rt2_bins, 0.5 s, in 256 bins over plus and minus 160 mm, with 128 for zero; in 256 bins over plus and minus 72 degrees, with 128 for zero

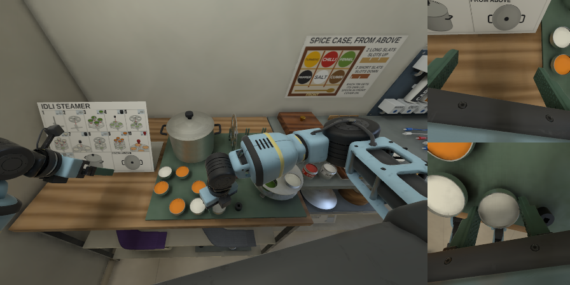R 382 -79 38, 0 0 -100, 31 -95 0, 55. L 530 304 163, 46 -22 -86, -43 -90 0, 110. Base. Head -12 45. Camera 164 -17 572, 69 -15 -71, -21 -98 0

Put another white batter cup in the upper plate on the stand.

0 128 128 139 128 128 128 153 128 128 128 128 128 128 0 128 128 128 128 128
